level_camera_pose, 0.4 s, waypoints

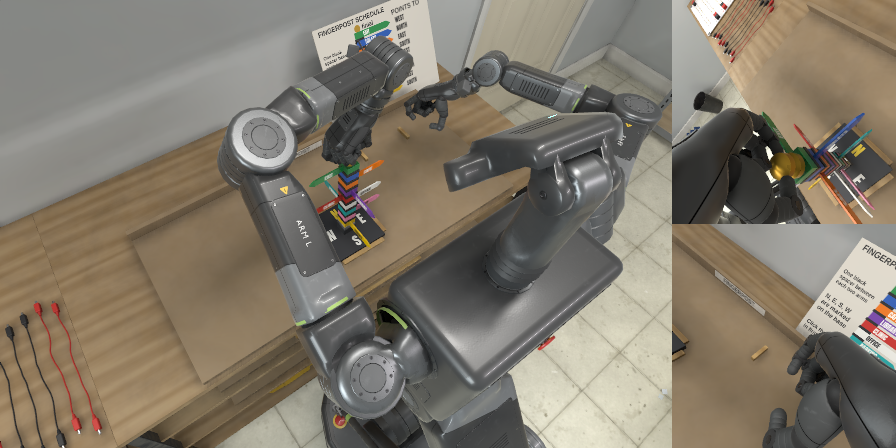R 235 826 832, -18 95 -25, -82 0 58, 25, tips 16 19 106, 16 75 108, 6 43 74, -10 40 66, -21 39 60. L 38 693 605, 23 97 4, 87 -22 44, 13, tips 17 -27 106, 18 -65 107, 7 -44 71, -10 -40 63, -21 -39 56. Base. Camera 1004, 1 85 53, 100 -1 0
R559706458482595475418500558025t500500500i500500500m500500500r500500500l500500500 L510673401523597504587478544013t500500500i500500500m500500500r500500500l500500500 B500500500

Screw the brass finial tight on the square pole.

R559706458482595475418500558026t500499500l500500499 L509673401519597486591477464000t501490496i502512495m500500496r500500496l500500497
